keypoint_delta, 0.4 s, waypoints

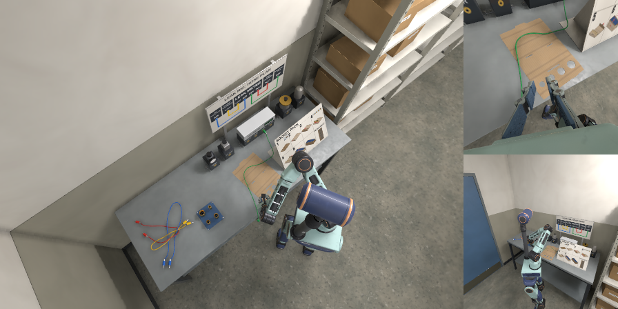R 102 1735 412, -2 82 57, 90 -24 37, 29. Base. Camera 2737, -5 92 38, 100 6 0

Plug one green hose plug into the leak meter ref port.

R497532423459495485463518482
